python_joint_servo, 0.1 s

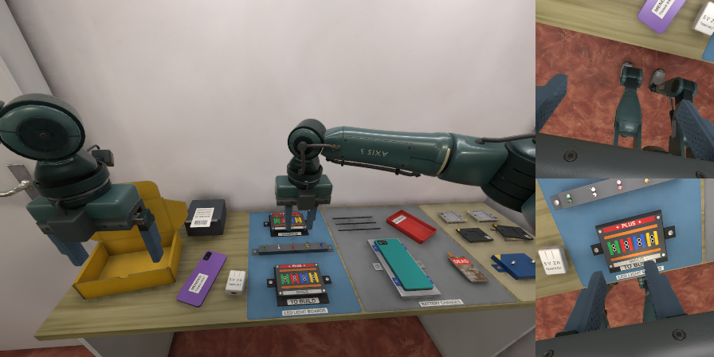R joints 99 29 -95 94 -82 89 -115, 474 -98 192, 0 0 -100, 0 -100 0, 39. L joints -28 134 39 124 124 -72 54, 352 222 258, 0 0 -100, 0 -100 0, 110. Torso joints 386. Base. Camera 119 -5 535, 85 -5 -52, -6 -100 0
right.servo_j([1.728, 0.500, -1.652, 1.636, -1.434, 1.557, -2.010])
right.gripper.move(0.039)
left.servo_j([-0.483, 2.335, 0.675, 2.169, 2.159, -1.251, 0.935])
left.gripper.move(0.110)
torso.move(0.386)
base.move(0.000, 0.000, 0.000)

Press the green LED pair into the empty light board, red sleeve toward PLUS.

right.servo_j([1.657, 0.430, -1.680, 1.496, -1.491, 1.501, -2.080])
right.gripper.move(0.024)
